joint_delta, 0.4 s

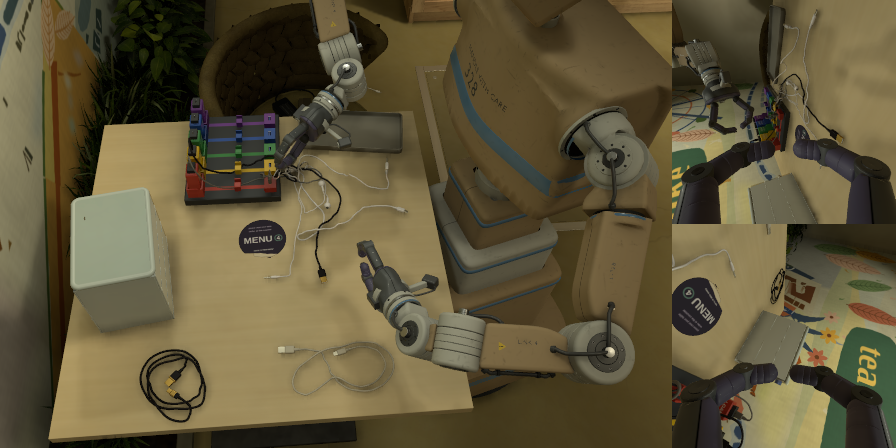R joints 98 30 -129 120 26 -55 75, 515 -56 176, 83 49 -27, 10 35 93, 10, tips 0 -14 130, 0 13 130. L joints 54 54 -49 93 -56 34 42, 422 171 136, 7 -93 -37, -3 37 -93, 16, tips 0 17 130, 0 -16 131. Torso joints 398. Base. Camera 685 730 1124, -20 -53 -82, -94 34 1

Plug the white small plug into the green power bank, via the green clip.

R517521544520336621330502t500500500i500501500 L500500500500500500500501t500500500i500500500 B500500500
